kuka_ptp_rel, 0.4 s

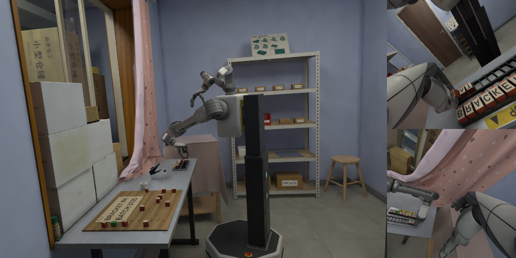R joints 88 90 -42 133 -84 93 -113, 407 -242 484, 0 0 -100, 100 0 0, 104, tips 9 -10 133, 25 112 135, 7 113 135, -11 113 131. L joints 70 -3 -63 41 111 -95 -105, 520 -152 55, -22 -9 -97, 91 35 -24, 8, tips 16 -34 133, 17 -67 135, 7 -48 68, -11 -47 60. Torso joints 732. Base. Camera -474 1725 598, 43 -89 -14, -90 -42 -7

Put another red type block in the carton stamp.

R: PTP_REL {A1 0.05, A2 -0.24, A3 -0.09, A4 -0.03, A5 -0.13, A6 0.11, A7 0.13}
L: PTP_REL {A1 0.88, A2 1.95, A3 -4.60, A4 3.10, A5 3.45, A6 4.00, A7 -0.62}
L: GRIP(0.0)
